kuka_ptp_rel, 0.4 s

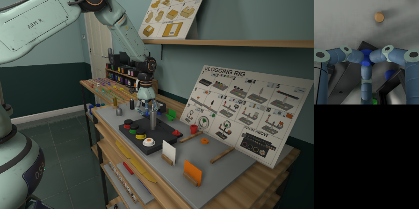R joints -27 44 89 -6 41 15, 483 253 841, 0 0 -100, 96 28 0, 12, tips 0 -13 132, 12 7 132, -13 8 132. Torso joints 279. Base. Camera 281 -512 1195, 30 89 -35, 95 -32 1

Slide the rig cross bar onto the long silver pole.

GRIP(0.0)
SET_thumb({thumb_x 0.0, thumb_y 12.9, thumb_z -9.5})
SET_index({index_x -17.8, index_y -9.5, index_z -15.5})
SET_middle({middle_x 17.1, middle_y -10.6, middle_z -15.3})
